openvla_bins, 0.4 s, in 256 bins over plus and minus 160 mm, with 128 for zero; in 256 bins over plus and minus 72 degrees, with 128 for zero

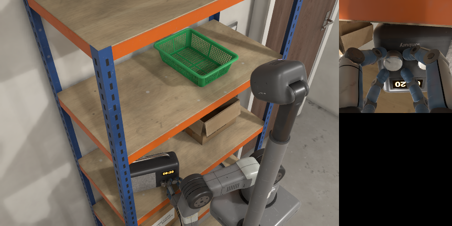R 20 300 1473, -27 -68 68, -65 -39 -65, 33, tips 0 -26 123, 23 0 123, 0 21 123, -23 0 123. Camera 2252, -1 -71 -70

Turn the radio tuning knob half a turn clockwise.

130 131 133 138 155 101 72 128 128 128 129 128 128 128 128 128 128 128 128
